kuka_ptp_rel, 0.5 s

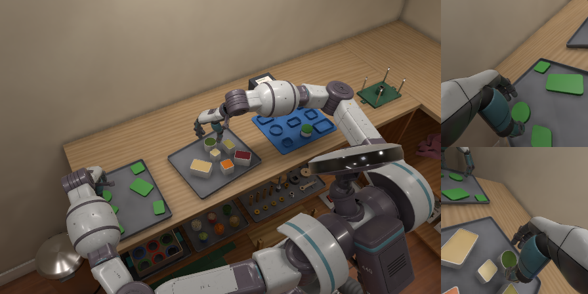R joints 125 24 -77 102 64 -77 48, 768 114 87, -1 0 -100, 87 49 -1, 60, tips 21 18 153, 33 98 155, 9 98 155. L joints 127 77 -84 83 98 -61 -16, 783 606 52, 0 0 -100, -94 33 1, 65, tips 21 -15 153, 34 -100 154, 9 -100 154. Torso joints 273. Base. Camera -148 640 1248, 55 -35 -76, -55 -84 -1

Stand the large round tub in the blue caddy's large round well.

R: PTP_REL {A1 -0.09, A2 0.00, A3 -0.05, A4 0.08, A5 -0.11, A6 0.03, A7 0.08}
R: GRIP(59.9)
L: PTP_REL {A1 -0.18, A2 0.12, A3 -0.02, A4 0.11, A5 0.02, A6 0.19, A7 -0.04}
L: GRIP(65.4)
